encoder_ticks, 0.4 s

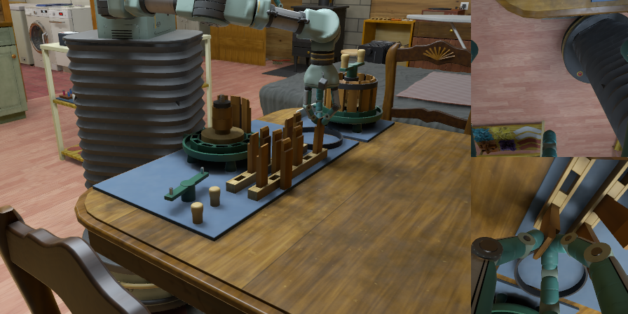R joints 90 29 -107 51 -106 91 20, 646 -297 831, 1 -1 -100, -90 44 -2, 3, tips 0 -15 146, 4 4 146, -7 4 145. L joints 119 44 -99 116 -103 111 -55, 414 198 1044, 0 0 -100, 0 -100 0, 142, tips 0 82 147, 71 -41 147, -71 -41 147. Torso joints 310. Base. Camera 664 -1477 1186, -19 91 -37, 98 20 -1
3075,2373,826,2627,839,3079,2279,3,0,-15,146,4,4,146,-7,4,145,3398,2550,919,3370,876,3308,1419,142,0,82,147,71,-41,147,-71,-41,147,310,0,0,2048

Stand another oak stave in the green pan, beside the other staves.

3098,2380,822,2644,838,3098,2279,36,0,15,125,-28,-17,111,26,-15,113,3398,2550,919,3370,876,3308,1419,142,0,82,147,71,-41,147,-71,-41,147,310,0,0,2048
